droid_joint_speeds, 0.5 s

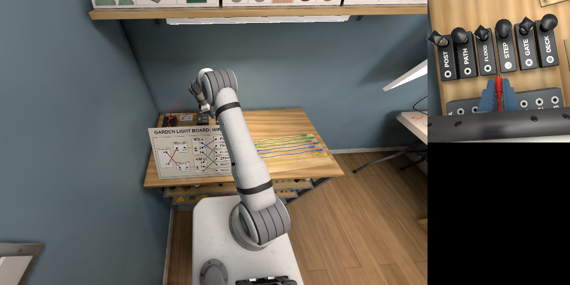R joints -16 55 72 -25 64 -55, 696 100 121, -2 -40 -92, -100 9 -1, 11. Torso joints 519. Base. Camera -3 145 772, 59 -4 -80, -7 -100 0

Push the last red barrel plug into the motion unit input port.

[0.22, 0.02, -0.13, 1.38, -0.34, -0.83, 1.00, 0.000, 0.000, 0.000, 0.000]
